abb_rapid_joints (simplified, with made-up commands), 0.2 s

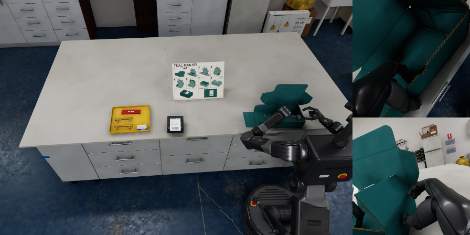R joints 14 46 -29 113 28 -14 69, 500 -139 76, 38 80 -47, 89 -18 42, 45, tips 14 20 124, 23 80 125, 7 80 126, -10 40 66, -21 39 60. L joints 48 25 -51 110 35 -93 38, 452 63 21, -15 5 -99, -93 34 16, 45, tips 15 -14 125, 22 -74 125, 6 -75 124, -10 -41 64, -22 -39 59. Torso joints 273. Base. Camera -690 865 1466, 65 -2 -76, -3 -100 0
T_ROB_R: MoveAbsJ [14.1,45.9,-28.8,113.3,28.2,-14.3,68.9], v10, fine, tool0;
T_ROB_R: g_MoveTo 44.9;
T_ROB_R: Set_thumb [14.2,20.0,124.1];
T_ROB_R: Set_index [23.4,79.8,125.5];
T_ROB_R: Set_middle [6.7,80.1,125.6];
T_ROB_R: Set_ring [-9.7,40.0,65.8];
T_ROB_R: Set_little [-21.1,38.9,59.6];
T_ROB_L: MoveAbsJ [47.7,24.6,-51.0,110.0,35.5,-93.1,38.5], v10, fine, tool0;
T_ROB_L: g_MoveTo 45.4;
T_ROB_L: Set_thumb [14.7,-14.1,124.6];
T_ROB_L: Set_index [22.4,-73.9,124.5];
T_ROB_L: Set_middle [6.0,-75.2,124.4];
T_ROB_L: Set_ring [-9.7,-40.7,64.4];
T_ROB_L: Set_little [-21.5,-39.1,58.5];
Set_torso [272.9];
Set_base [0.0,0.0,0.0];

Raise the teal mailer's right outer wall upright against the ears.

T_ROB_R: MoveAbsJ [29.3,54.4,-50.6,101.8,24.9,17.7,69.4], v500, fine, tool0;
T_ROB_R: g_MoveTo 56.6;
T_ROB_R: Set_thumb [19.2,8.0,125.1];
T_ROB_R: Set_index [23.4,80.0,125.5];
T_ROB_R: Set_middle [6.6,80.2,125.6];
T_ROB_R: Set_ring [-9.8,40.1,65.4];
T_ROB_R: Set_little [-20.6,39.0,59.1];
T_ROB_L: MoveAbsJ [47.2,24.4,-51.9,108.6,36.0,-93.2,37.9], v40, fine, tool0;
T_ROB_L: g_MoveTo 45.2;
T_ROB_L: Set_thumb [14.7,-15.2,124.6];
T_ROB_L: Set_index [23.0,-73.4,125.0];
T_ROB_L: Set_middle [6.2,-76.1,125.4];
T_ROB_L: Set_little [-21.1,-38.9,57.8];
